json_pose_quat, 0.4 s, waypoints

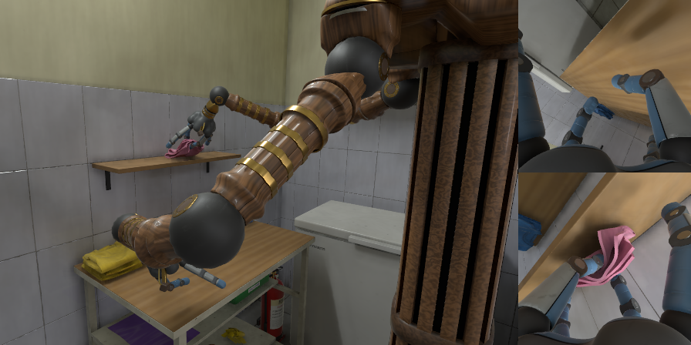R 943 -70 470, 66 0 -75, 75 0 66, 6, tips 0 -10 181, 116 0 177, 0 15 181, -115 0 177. L 554 285 110, 0 -71 -71, 0 71 -71, 40, tips 0 29 179, 145 0 159, 0 -30 179, -146 0 158. Base. Camera -132 897 592, 56 -81 -17, -82 -58 3
{"right": {"position": [0.943, -0.070, 0.470], "rotation": [0.248, 0.664, 0.660, 0.248], "gripper": 0.006, "thumb": [0.000, -0.010, 0.181], "index": [0.116, 0.000, 0.177], "middle": [0.000, 0.015, 0.181], "ring": [-0.115, 0.000, 0.177]}, "left": {"position": [0.554, 0.285, 0.110], "rotation": [0.002, -0.001, 0.923, -0.384], "gripper": 0.040, "thumb": [0.000, 0.029, 0.179], "index": [0.145, 0.000, 0.159], "middle": [0.000, -0.030, 0.179], "ring": [-0.146, 0.000, 0.158]}, "base": [0.000, 0.000, 0.000]}

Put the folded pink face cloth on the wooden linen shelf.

{"right": {"position": [0.940, -0.070, 0.468], "rotation": [0.242, 0.664, 0.665, 0.242], "gripper": 0.000, "thumb": [0.000, 0.003, 0.174], "middle": [0.000, -0.003, 0.171]}, "left": {"index": [0.146, 0.000, 0.158], "middle": [0.000, -0.031, 0.178], "ring": [-0.146, 0.000, 0.157]}}
